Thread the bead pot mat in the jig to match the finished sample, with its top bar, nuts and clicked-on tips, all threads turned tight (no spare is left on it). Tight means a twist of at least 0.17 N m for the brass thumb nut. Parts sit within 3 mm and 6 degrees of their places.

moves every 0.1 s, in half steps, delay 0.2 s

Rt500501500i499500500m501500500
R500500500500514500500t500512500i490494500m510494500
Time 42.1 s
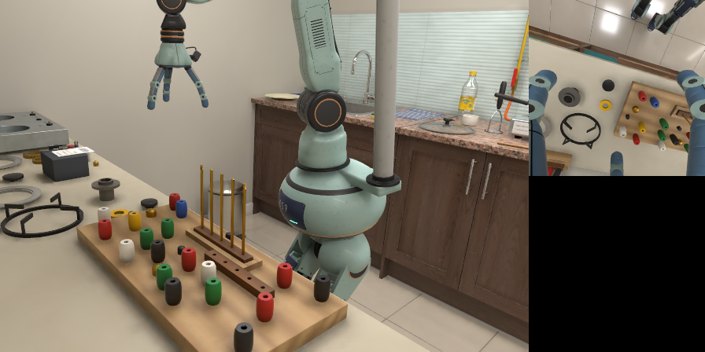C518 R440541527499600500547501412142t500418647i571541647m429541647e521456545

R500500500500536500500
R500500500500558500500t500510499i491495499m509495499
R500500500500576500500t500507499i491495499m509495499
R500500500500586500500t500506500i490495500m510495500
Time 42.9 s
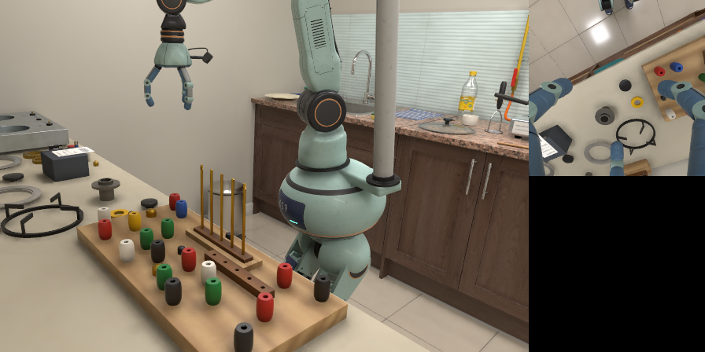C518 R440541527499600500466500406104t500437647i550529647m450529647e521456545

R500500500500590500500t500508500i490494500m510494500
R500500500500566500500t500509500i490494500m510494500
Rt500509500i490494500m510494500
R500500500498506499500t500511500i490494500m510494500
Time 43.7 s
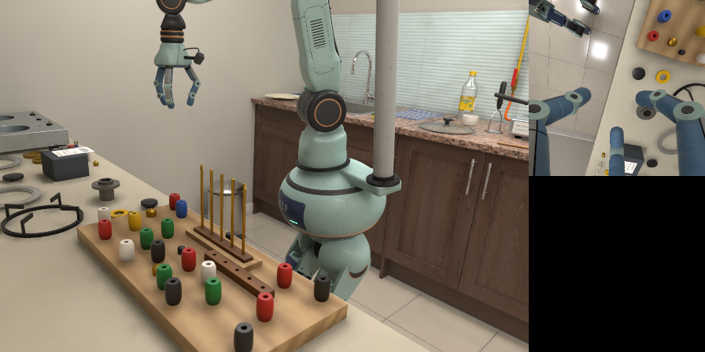C518 R440541527500600500411500454055t500460647i529516647m471516647e521456545

Rt500504500i499499500m501499500
Rt500509498i490494497m510494497 B500502501
Rt500502500i504502501m496502501 B499506505
Rt500500501 B499512510
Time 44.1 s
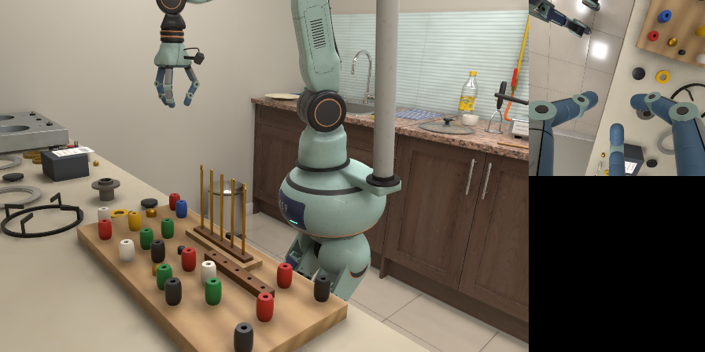C518 R440541527500600500412500453042t500468646i523514646m477514646e521456545

B498518515
B497524520
B497528523
B497532526
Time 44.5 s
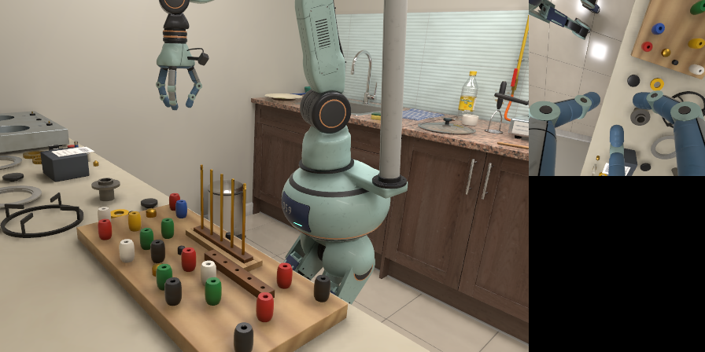C518 R444541518500600500413500450045t500469647i526515646m474515646e524456540

B496534528
B496535529
B496535529
B496533528
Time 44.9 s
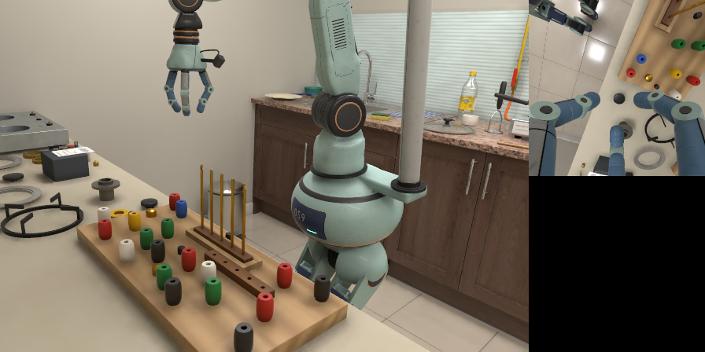C518 R455541499500600500418500443045t500469647i527515646m473515646e532456529

B496531526
B496528523
B497524520
B498519516
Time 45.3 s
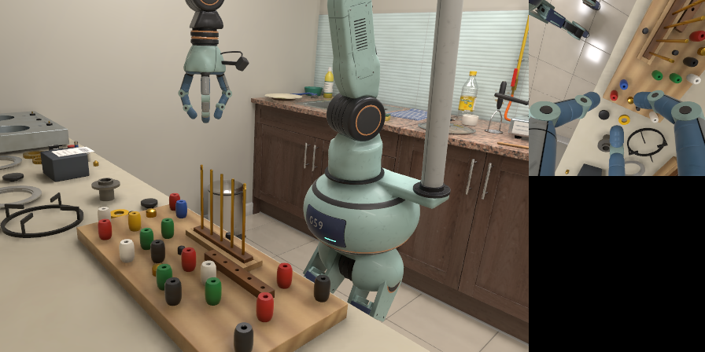C518 R468541481500600500423500437045t500469647i527515646m473515646e543456516

B499513512
B499507507
hold
hold
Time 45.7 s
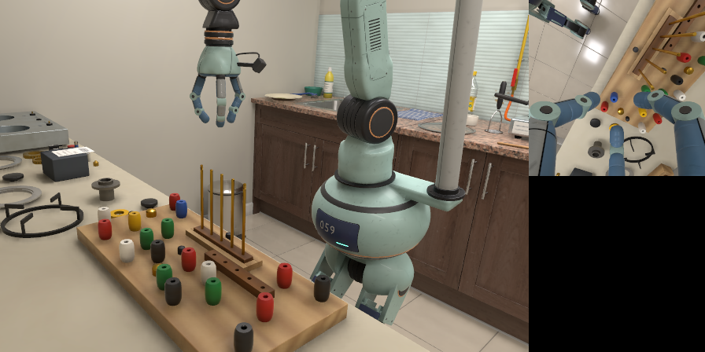C518 R476541472500600500425500433045t500469647i527515646m473515646e550456510

hold
hold
hold
hold
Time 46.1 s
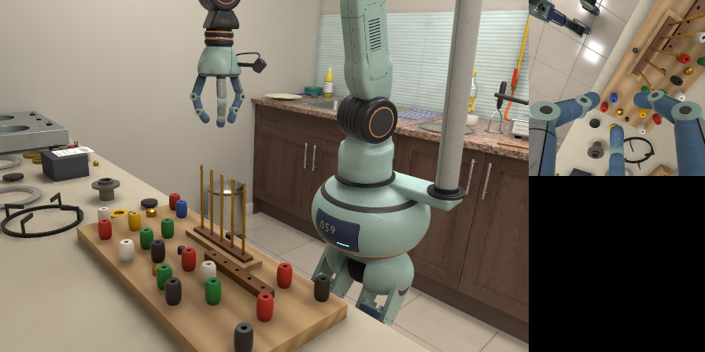C518 R476541472500600500426500433045t500469647i527515646m473515646e550456509

hold
R483506473
R466514445
R453526426
R449534415
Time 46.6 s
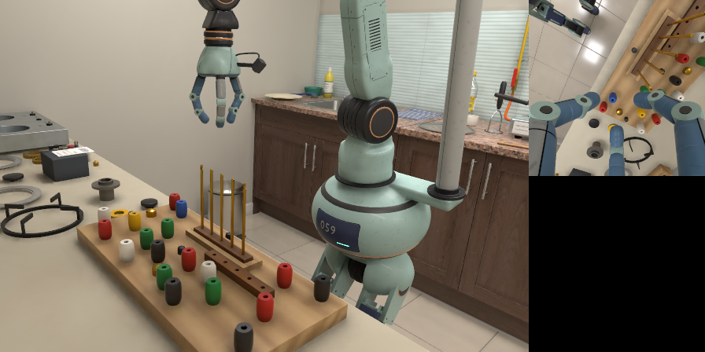C518 R475541470500600500426500433045t500469647i527515646m473515646e548456508

R447538414
R447542416
R449552418499498502500
R453560423
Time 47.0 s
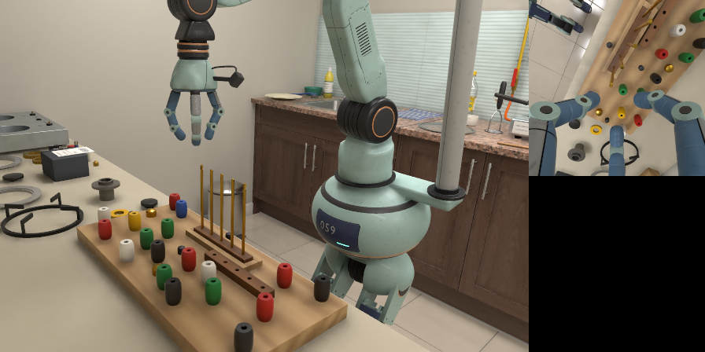C518 R464548452500600501426501433045t500469647i527515646m473515646e534463497

R460572433
R466584445
R476594462
R483598475
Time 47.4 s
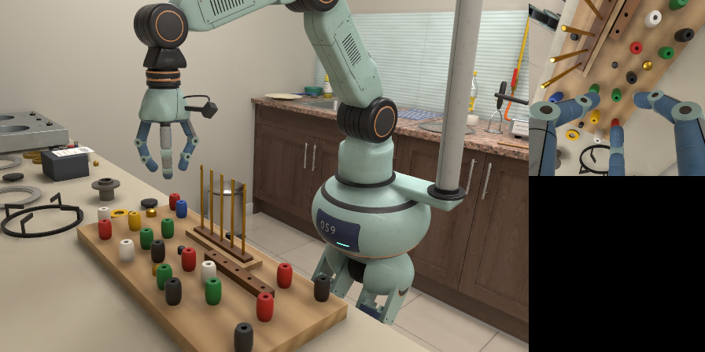C518 R454561435500600501426501433045t500469647i527515646m473515646e520475485

R491588488
R497566498
R500534500
R500510500
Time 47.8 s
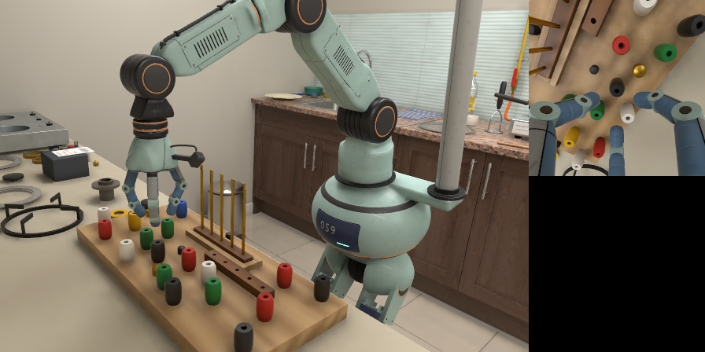C518 R450581429500600501426501433045t500469647i527515646m473515646e513485478

hold
hold
R500516500t500506499i496498500m504498500
R502532501
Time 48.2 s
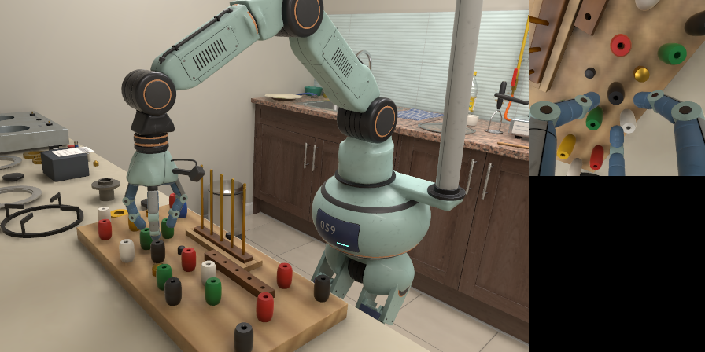C518 R450585429500600500426500433045t500469647i527515646m473515646e512486477

R502540501t500505500
R500538500t500504500i496498500m504498500
R500532500t500504500i496498500m504498500
R500522500t500505500i496498500m504498500
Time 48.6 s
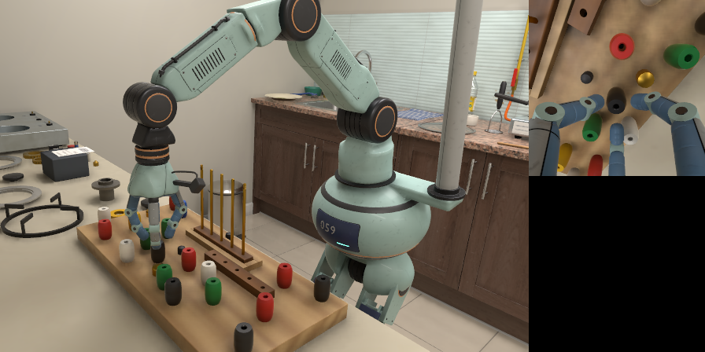C518 R450592429500600500426500433036t500475646i523513646m477513646e510488476

R502512501t500504500i496498500m504498500
Rt500504500i496498500m504498500
Rt500505500i496498500m504498500
R498496499t500501499i498499499m502499499
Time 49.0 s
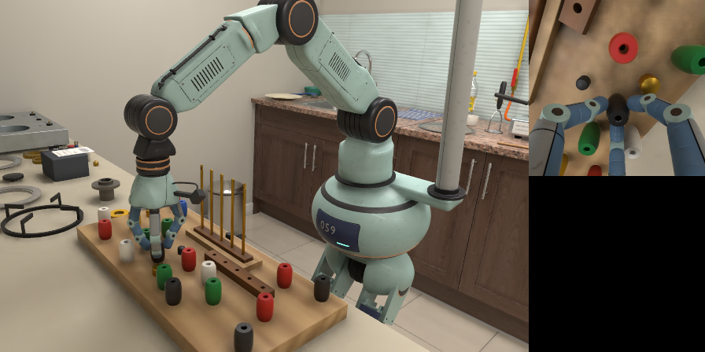C518 R450596429500600500426500433026t500480646i519511646m481511646e509491475

R498482499t500505497i493496496m507496496
R500462500t500509495i488492493m512493493
R502436501t500510495i487492493m513492493
R502414501m512493494
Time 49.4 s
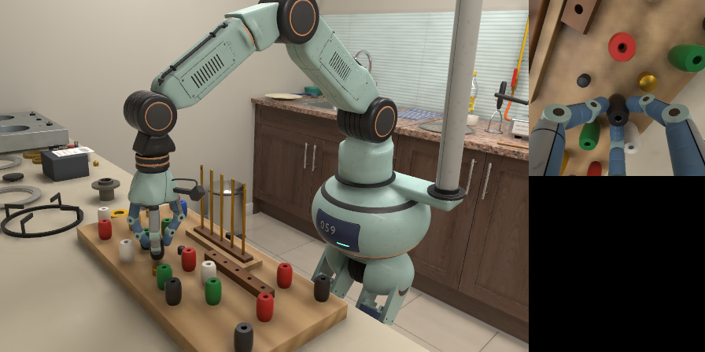C518 R450593429500600500426500433023t500482646i517510646m483510646e509490475

R508406513
R515408526t500509496
R529418544
R540430557
